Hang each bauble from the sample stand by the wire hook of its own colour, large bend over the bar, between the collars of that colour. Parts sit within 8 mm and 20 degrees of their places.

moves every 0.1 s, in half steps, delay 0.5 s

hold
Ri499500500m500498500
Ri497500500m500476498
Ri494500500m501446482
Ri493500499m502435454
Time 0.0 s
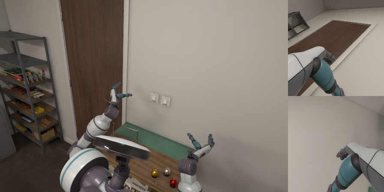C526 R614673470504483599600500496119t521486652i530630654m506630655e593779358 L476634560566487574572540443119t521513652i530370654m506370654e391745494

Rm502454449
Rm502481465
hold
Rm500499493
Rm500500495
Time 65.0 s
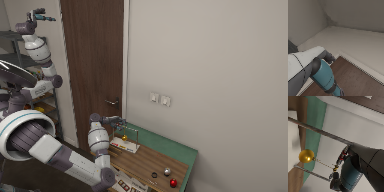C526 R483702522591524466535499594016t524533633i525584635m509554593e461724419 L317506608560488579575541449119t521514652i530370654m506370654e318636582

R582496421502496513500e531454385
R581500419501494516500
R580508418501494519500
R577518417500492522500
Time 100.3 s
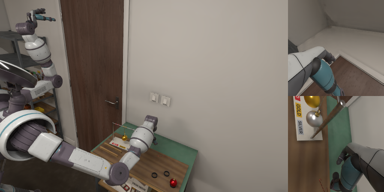C526 R546733510540588473476538589016t524532633i525584635m509555593e482699409 L317506608560488579575541449119t521514652i530370654m506370654e318636582

R536502461517516522500e508482476
R534498465517514518500e507484478
R529498468514512514500e504488481
R524496474512510511500e502490484
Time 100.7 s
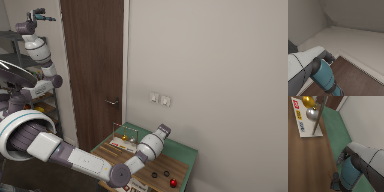C526 R554740499511598484478518596016t524532633i525584635m509555593e486692401 L317506608560488579575541449119t521514652i530370654m506370654e318636582

R518498481510508508500e502492489
R514498488505506504500
R508498494501504502500
hold
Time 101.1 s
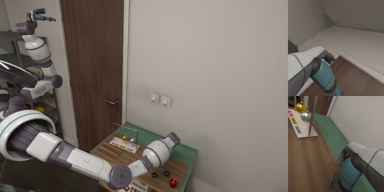C526 R560740493497600494486505599016t524532633i525584635m509555593e487689397 L317506608560488579575541449119t521514652i530370654m506370654e318636582

hold
hold
R506516513
R511534527
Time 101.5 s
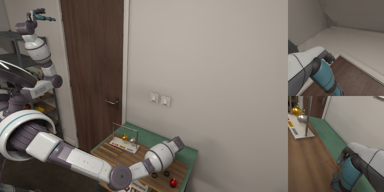C526 R564739489492600500491499600016t524532633i525584635m509555593e487688395 L317506608560488579575541449119t521514652i530370654m506370654e318636582

R515546536501500502500
R516546535
R510538525
R503528512501500497500
R501514502
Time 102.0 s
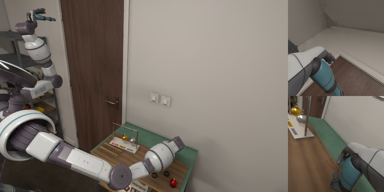C526 R564741491492600500492499600016t524532633i525584635m509555593e487688399 L317506608560488579575541449119t521514652i530370654m506370654e318636582

hold
hold
hold
hold
